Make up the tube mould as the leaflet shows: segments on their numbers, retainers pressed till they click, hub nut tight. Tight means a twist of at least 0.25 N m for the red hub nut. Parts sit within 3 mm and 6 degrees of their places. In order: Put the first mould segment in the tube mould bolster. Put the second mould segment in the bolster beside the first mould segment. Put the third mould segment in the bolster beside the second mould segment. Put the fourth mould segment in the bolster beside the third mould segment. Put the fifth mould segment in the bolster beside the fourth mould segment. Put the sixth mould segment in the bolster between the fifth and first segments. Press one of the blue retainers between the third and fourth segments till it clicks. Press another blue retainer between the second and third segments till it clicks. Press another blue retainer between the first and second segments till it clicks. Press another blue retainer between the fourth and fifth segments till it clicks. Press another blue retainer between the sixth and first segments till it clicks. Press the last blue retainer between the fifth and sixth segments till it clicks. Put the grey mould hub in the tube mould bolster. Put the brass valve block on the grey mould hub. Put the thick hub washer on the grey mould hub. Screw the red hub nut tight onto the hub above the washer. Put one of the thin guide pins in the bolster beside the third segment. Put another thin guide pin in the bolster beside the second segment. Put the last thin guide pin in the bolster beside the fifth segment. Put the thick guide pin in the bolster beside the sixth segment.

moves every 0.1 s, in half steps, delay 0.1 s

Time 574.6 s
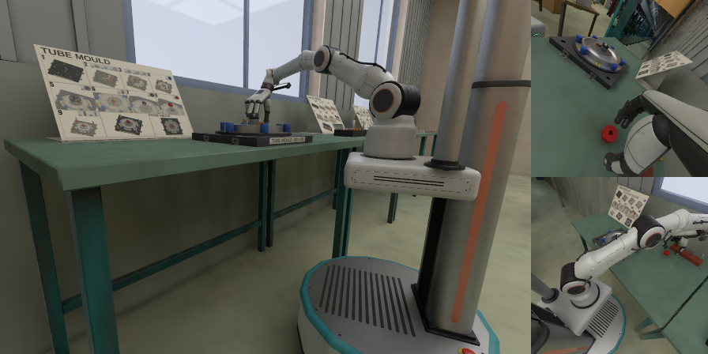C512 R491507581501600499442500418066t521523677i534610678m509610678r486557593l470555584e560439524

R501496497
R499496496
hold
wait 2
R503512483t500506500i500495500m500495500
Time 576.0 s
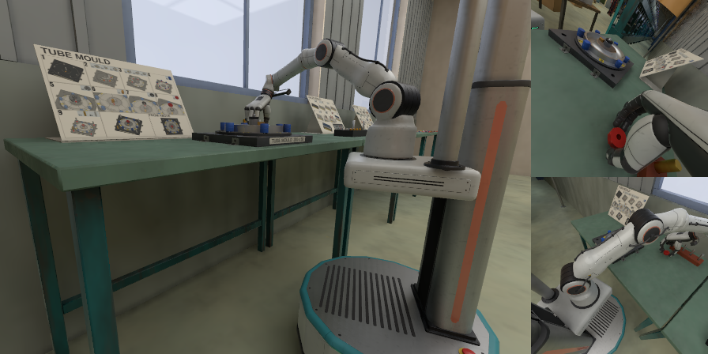C512 R491515577500600500442500418044t522533677i534598678m509599678r486557593l470555584e561434521

Rt499506499i500495500m500495500
Rt499501499i499500500m500494500
Rt500509498i499498499m500497499
Rt502522494i499491497m499492496r500501497l501501497
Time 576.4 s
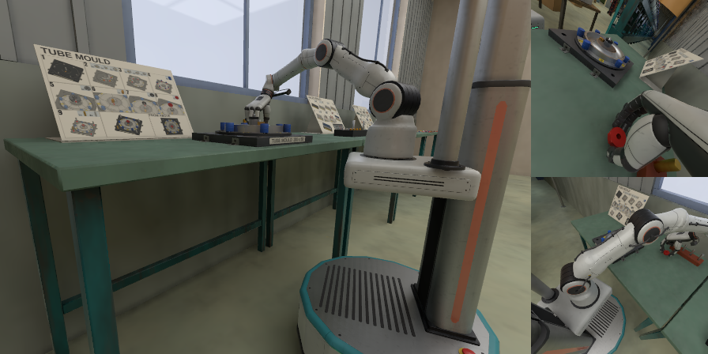C512 R491515577500600500442500418038t521535677i534595678m509594679r486557593l470555584e561434521

Rt503534490i499485496m499487494r500500496l501501496
R502496496t502527492i499487497m499488495r500500496
R502488496t502524494i498488497m500490496r500500496l501501496
R501460487500498500500t502523494r500500496
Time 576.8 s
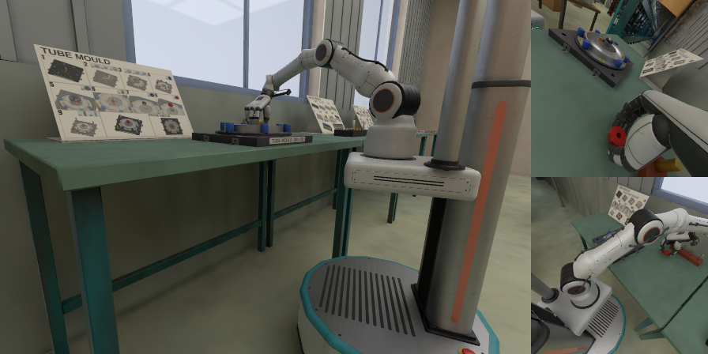C512 R491515577500600499442500418034t521539676i534595678m508593677r486557590l470556581e561434521

R499432474500496500500r500501496l500501497
R498420443500492500500t502525493i498487497m500489496r500501496l500501497
R497424415500488500500t503528492i498485496m500487495r500501496l500501497
R497436396499484498500t503532490i498483495m500486494r500501496l500501497
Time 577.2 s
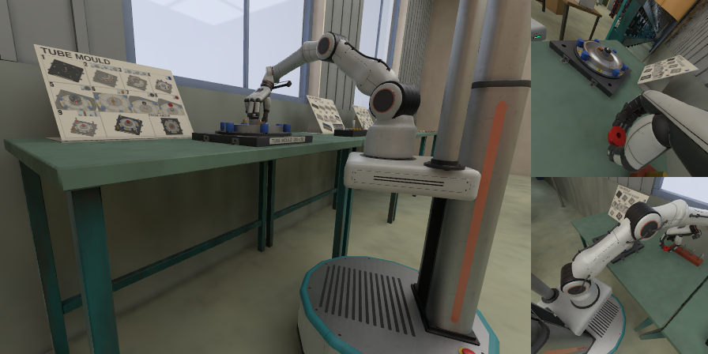C512 R491504571500600499445499416035t521538676i534595678m509593677r486558585l470558577e562427516

R497446386499482498500t503533489m499485494l500501497
R496460381499482498500r499502498
R497464379499482498500i497483495r499502498
R496470377496482498500
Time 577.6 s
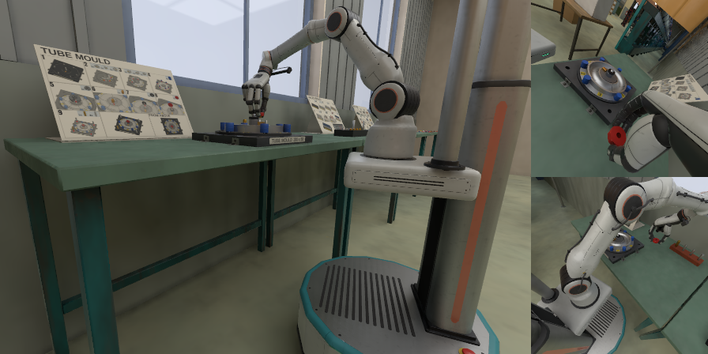C512 R490492547500600501456501410034t521539676i534595678m508593677r486559581l469559573e566412500

R496474377496482498500
R496482377496480498500
R496484377497480499500
R496488377497482499500
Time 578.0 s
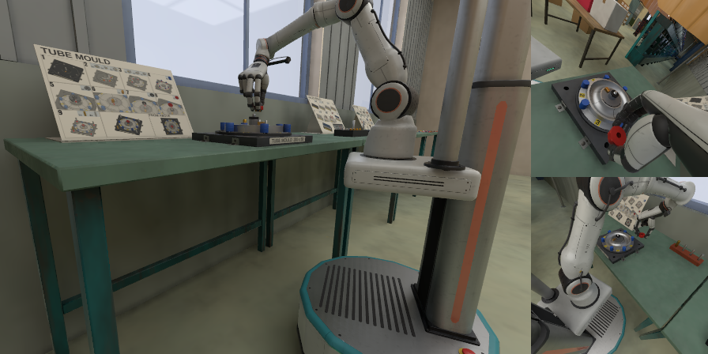C512 R489487521500600501469501405034t521539676i534595678m508593677r486560580l469559572e570404485

R497492376497482499500
R497498379497482499500
R496502389496482501500
R497514407496486501500
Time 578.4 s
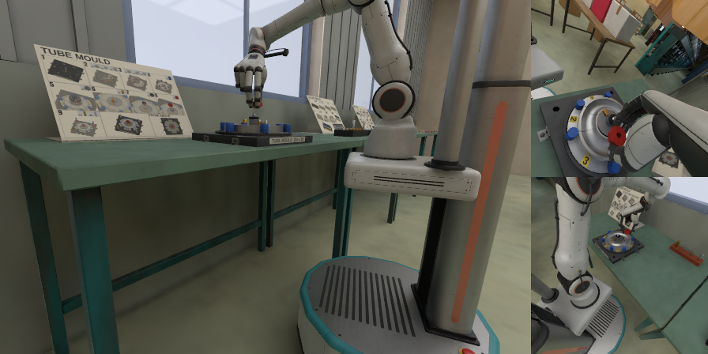C512 R488485494501600501483502402034t521539676i534595678m508593677r486560580l469559572e575399474

R500524432497490499500
R500518464497494499500
Rt504532490i497482495r500501499
hold
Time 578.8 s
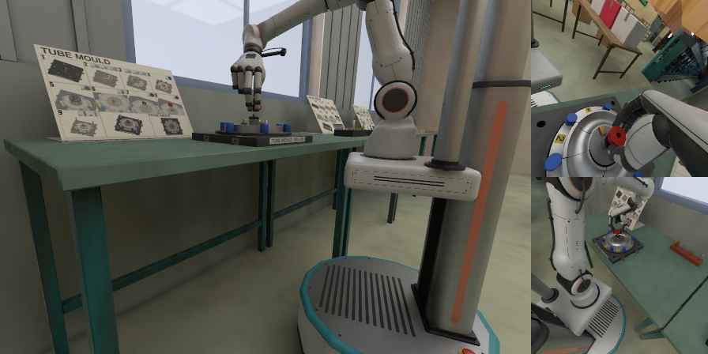C512 R488489479501600501491501400034t521539676i534595678m508593677r486560580l469559572e576398470

hold
hold
hold
hold
R503500501
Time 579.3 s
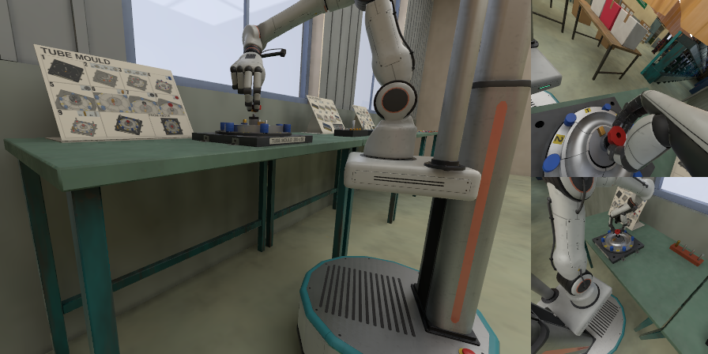C512 R488489479501600500491500400034t522539676i534595678m508593677r486561579l469559572e576399470

hold
hold
hold
R503500505
R503502508499500498500
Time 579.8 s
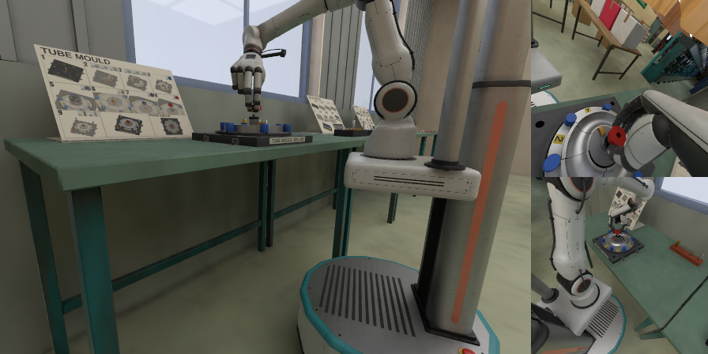C512 R488489479501600500491500400034t522539676i534595678m508593677r486561579l469559572e576399470

R502506506i497481494m501486495
R501508502
R502508499
R502508499500504500500
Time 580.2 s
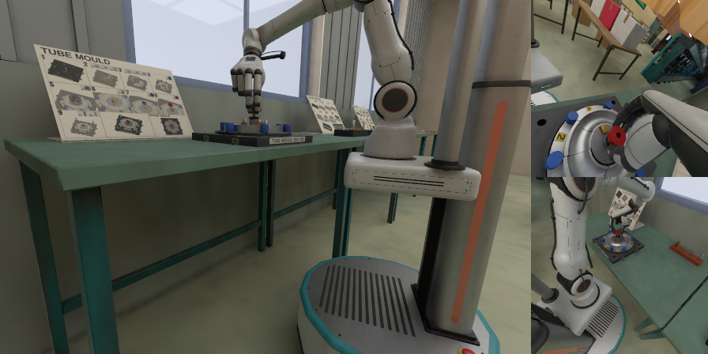C512 R488491480502600499491499400034t522539676i534595678m509593677r486561579l469559572e575399471

R502508499500528500500
R503508501501556502500
R503508501501568502500
R504508502501570502500
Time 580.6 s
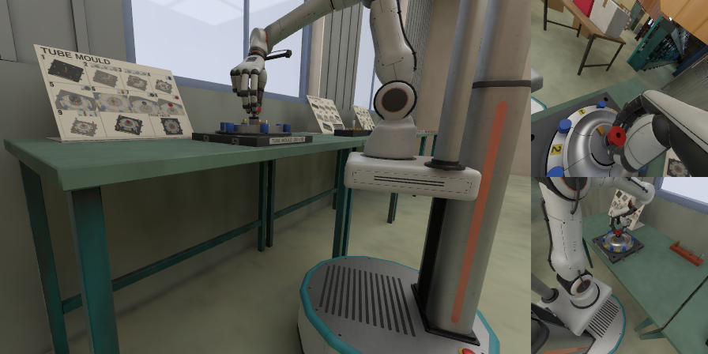C512 R487491480502600499464500407034t522539676i533595678m509593677r486561579l469559572e580397469

R506502501501570502500t504533489i498484495m499485494
R506502501501570502500
R506502501501568502500
R506502501503566501500
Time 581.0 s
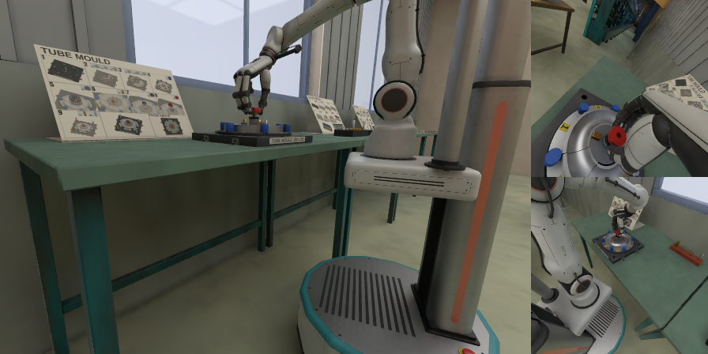C512 R487492480502600498422500437034t521539676i534595677m508593677r486561579l469559572e594395462

R504502499504562502500
R504502499504558502500
R503498501501544502500
R503492501501520502500
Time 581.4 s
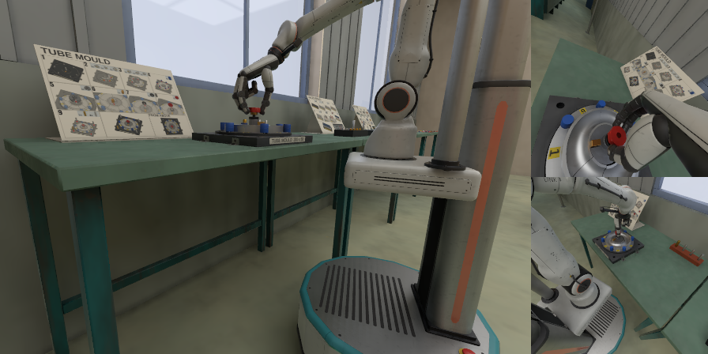C512 R488492480501600498402501478034t521539676i534595677m508593677r486561579l469559572e608395456

R503488501
hold
hold
R497494499t502517496i499491498m500492497
R491498497t499500500i500499500m500499500
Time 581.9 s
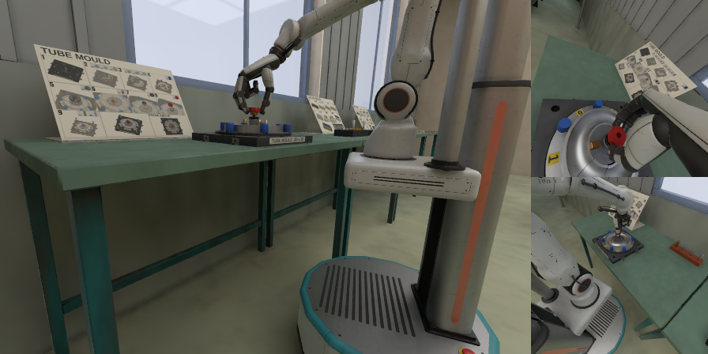C512 R488492480501600499402501483034t521539676i534595677m508593677r486561579l469559572e610395455

R481500476t500499500i500501500m500501500
R470500455i500503500m500503500
R453502460t503505499i500504500m500504500
R439502481t501508498i500504500m500504500
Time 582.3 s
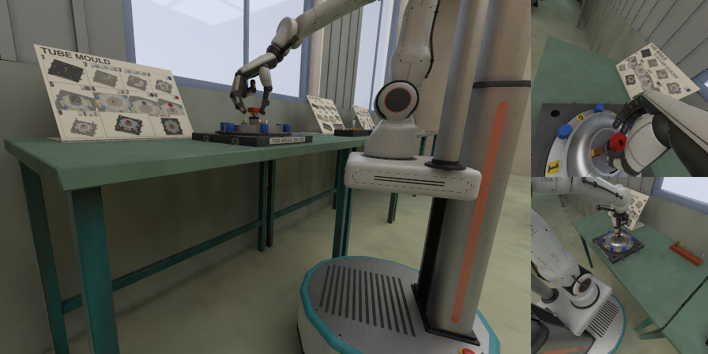C512 R485492475502600499402501483047t520527677i534596677m508593677r486561579l469559572e609395456

R440500515t497505498i500507500m500508500r500500504l501498504
R455498540t493503499i500505501m501507501r500498505l500498504
R485498559t488499500r500497510l501498508
R516502562t486494501l501498506
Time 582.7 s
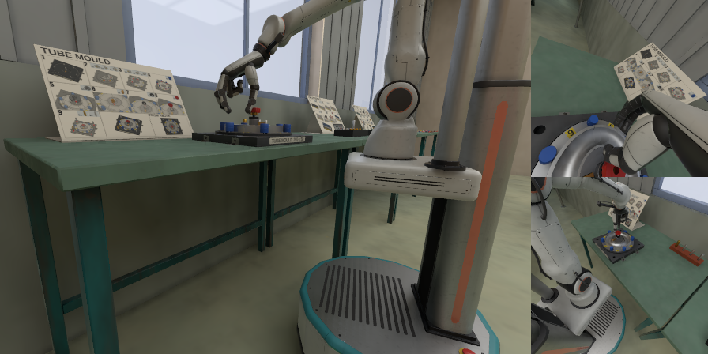C512 R473492475502600499401502484044t531537675i534603678m508602677r486560583l469557575e598394459

R545506544t488487502r500500505l500500504
R560506517t495484502r500500503l500500502
R555502484t500487501r500500503l500500503
R540500463t503494501
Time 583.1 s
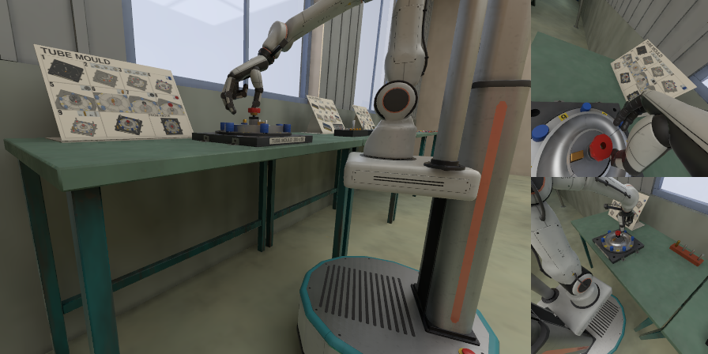C512 R479492485501600498402501483051t514531676i534603678m509603678r486558591l469556582e601394458

R515500451t506501501r500499502
R491500448t506504500
R464500462t506508500
R445500484t505511499
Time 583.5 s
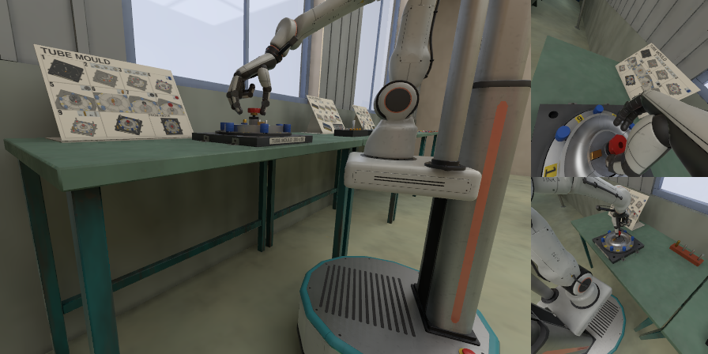C512 R484492475501600499402500483061t518521677i534603678m509603678r486557594l469556584e608395456

R445500516t501514499
R456500542t495515498
R485498559
R514502563t487499500
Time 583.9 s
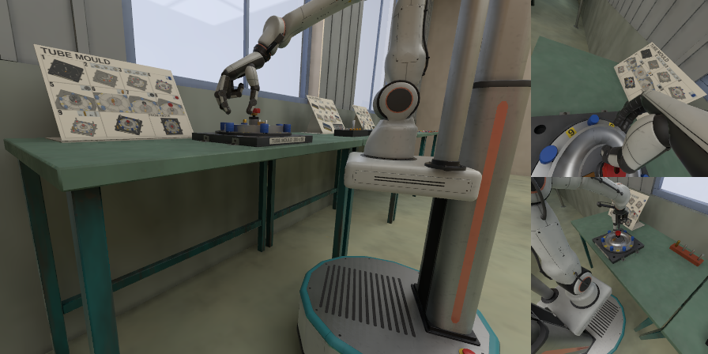C512 R473492475502600499401502484045t534536676i534603678m509603678r486557594l469556584e598394459

R542504547t487490502
R558506518t491485502
R558504485500500500500t496483502
R544502462t500487502
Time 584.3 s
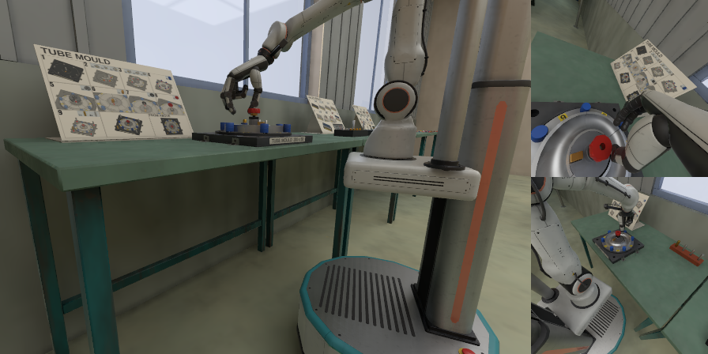C512 R479492485501600499402501483043t516538675i534603678m509603678r486557594l469556584e601394458

R517500447t505491502
R488500447t507497501
R462500463t507502500
R448500485t506507500
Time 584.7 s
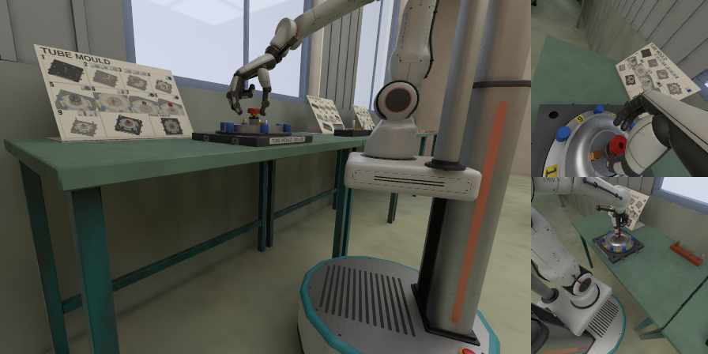C512 R484493475501600499401501483062t516519677i534603678m509603678r486557594l469556584e608395456

R447500515t502513499
R456500542t496517499
R482498558t491514498
R511500565t483508499
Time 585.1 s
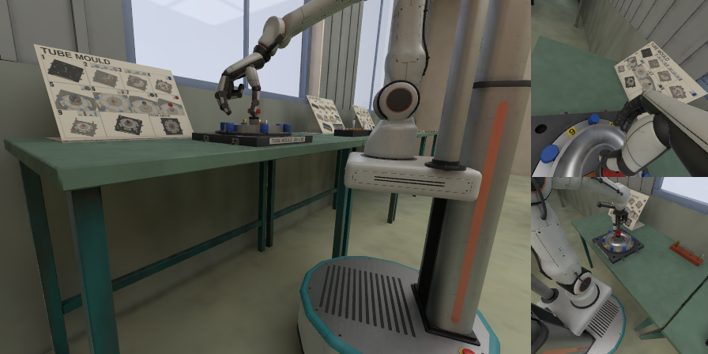C512 R474493475502600498401502484054t537527677i534603678m509603678r486557594l469556584e598394459

R542504551t485494501
R562506523t489487502
R561504487t496485502
R551502461t499488501
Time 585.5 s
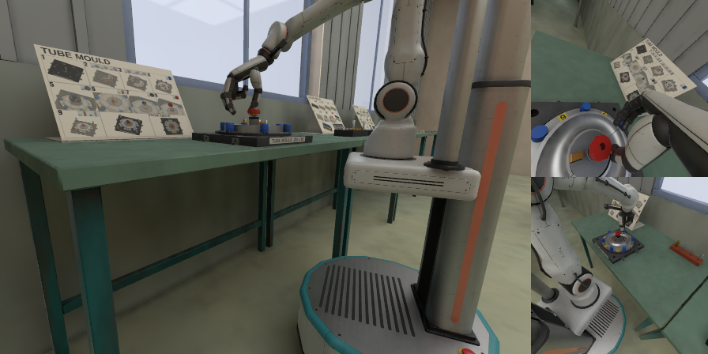C512 R479493485501600499401501483043t516538675i534603678m509603678r486557594l469556584e601394458

R521502442t504492501
R488500440t505497501
R458500456t506503501
R440500483t505506500
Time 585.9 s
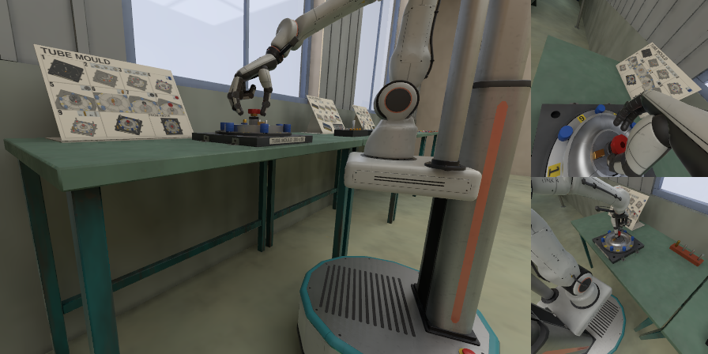C512 R484493474501600499401501483058t517523677i534603678m509603678r486557594l469556584e609395456

R438500518t503510499
R451500548t498511499
R483500570t492507499
R518502572t488499500
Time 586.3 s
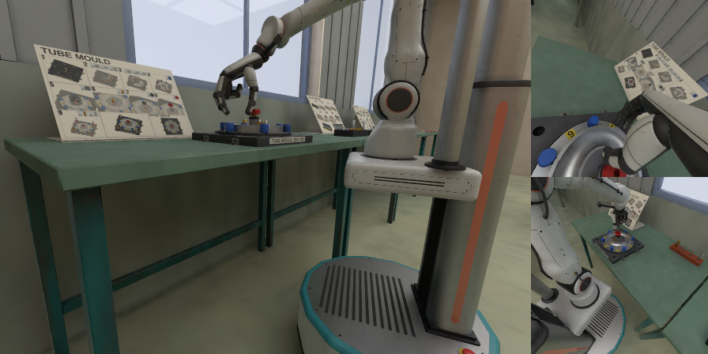C512 R472493475502600499401502484048t532534676i534603678m509603678r486557594l469556584e597394460

R549504551t489491501
R568504521t494488502
R566500486t499489502
R551500458t501493501
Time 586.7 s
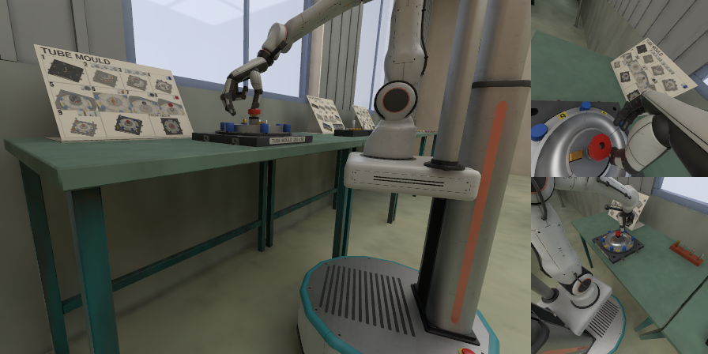C512 R479493485501600498401501483048t517533676i534603678m509603678r486557594l469556584e601394459

R518500442t504499500
R487500439t504501500
R456500457t504504500
R440500483t502506499
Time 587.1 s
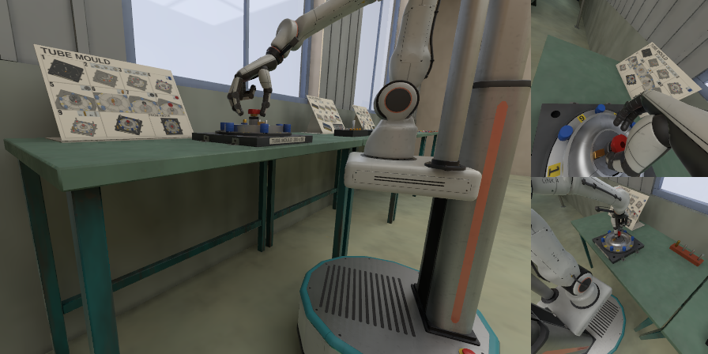C512 R484493474501600499401501483057t520525677i534603678m509603678r486557594l469556584e609395456

R439498520t500508499
R453498549t497508499
R481498568t491505499
R517502571t489497500
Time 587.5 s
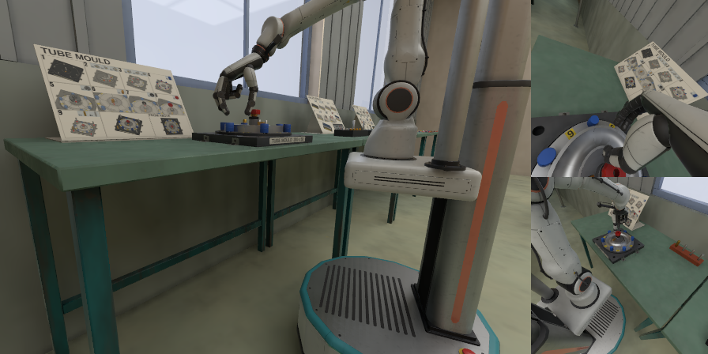C512 R472493475502600499401502484046t530536676i534603678m509603678r486557594l469556584e597394460

R551504553t491491501
R568502521t495489502
R565500485t499489501
R553500464t501494501
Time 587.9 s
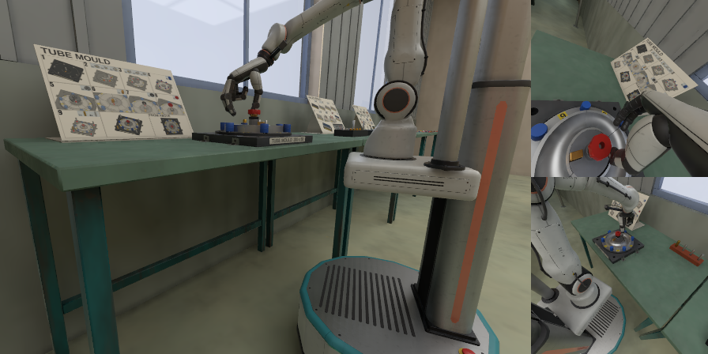C512 R479494485501600498401501483049t517533676i534603678m509603678r486557594l469556584e601394459

R531500471t504498500
Rt504501500
R502500499t503502500
Rt502502500
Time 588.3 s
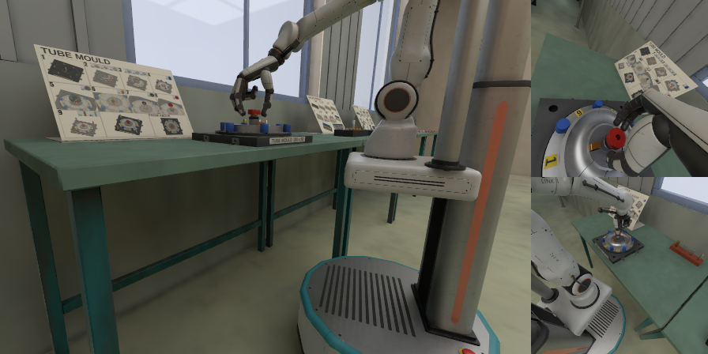C512 R487494480501600499401500483054t520528677i534603678m509603678r486557594l469556584e609395455

Rt501503500i500496500m500497500
R507498503t500505500i500494500m500495500
R512498504t500501500i500494500m500495500
Rt500499500i500494500m500495500
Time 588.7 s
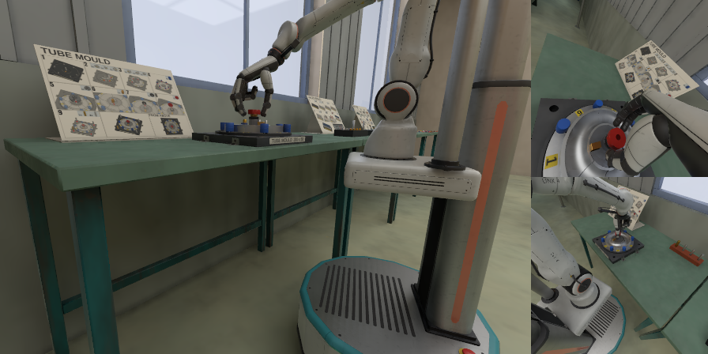C512 R487494480501600499401501483048t521531677i534600678m509600678r486557594l469556584e609395455

Ri500494500m500495500
Ri500499500m500495500
R503500501500502500500t500501500i499497499m500499500
R503500501500518500500t501510498i499493498m500496498r500500498l501500499
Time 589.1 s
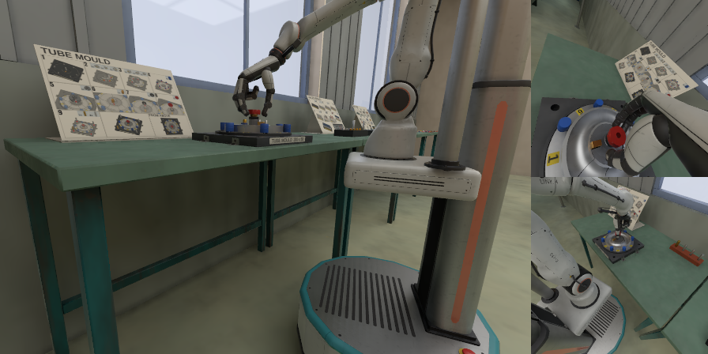C512 R488493480501600499401501483044t521530677i534596679m509595678r486557594l469556584e610395455

R503500501500534500500t502521496i498487497m500491496r500500496l501500497
R504500502500540500500t503531492i498482495m499485494r500500496l501501496
R504498502500540500500t503531491i497481494m499484494r500500496l501501496
R503498501502538499500t502531491i497479494m499483494r500500496l501501497
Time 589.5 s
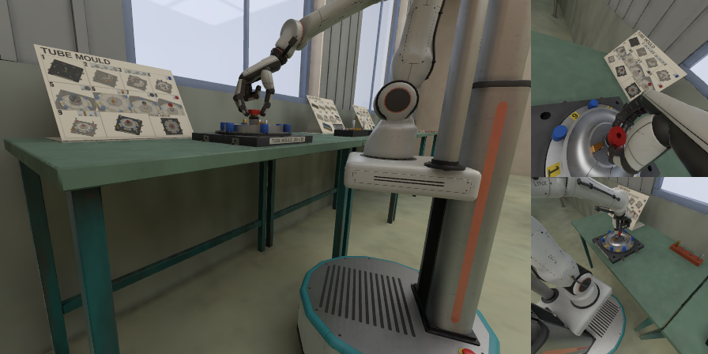C512 R488494480501600498400501504036t522537676i534594678m509594677r486557590l470556581e614395454

R503498501503536501500r500500496l500501497
R504498502503536501500r500501496l500501497
R504500502500538500500t503531490r500501496l500501497
R504500502500540500500
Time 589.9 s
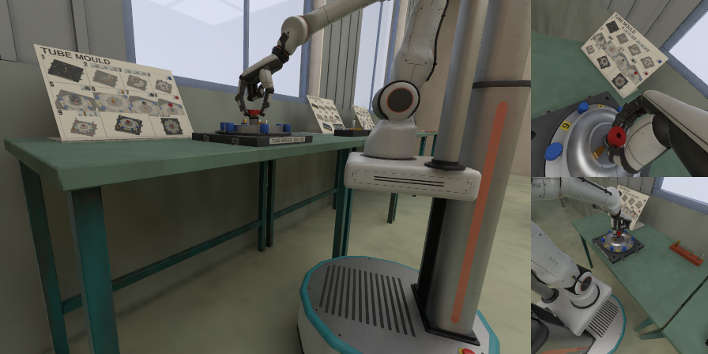C512 R488494480501600499405501532035t521537676i535593678m509593678r486557586l470558577e617396455

R504500502502544499500r499501496l500501497
R501500502502550499500
R502500503502556499500
R502498503502560499500r500502499l500500499
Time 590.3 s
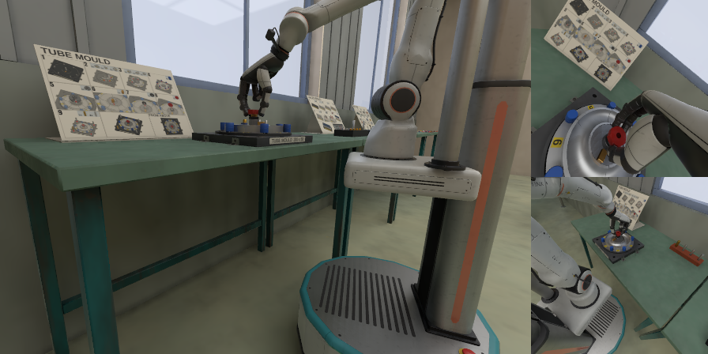C512 R488494480500600498421501562035t522537676i535593678m509593678r486558581l469559574e615396458

R501498502502556499500
R501498502502534499500
R502498503t503532490r499502499
hold
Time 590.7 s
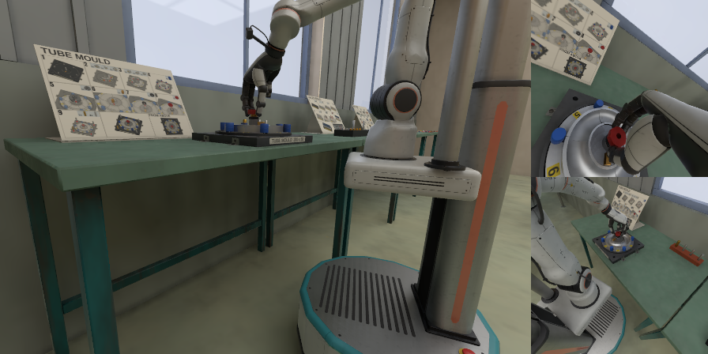C512 R488494480499600500449500586035t521536676i535592678m509593678r486560580l469559573e608395459

hold
R502498503499534498500
R502498503499566498500
R502498503502576499500
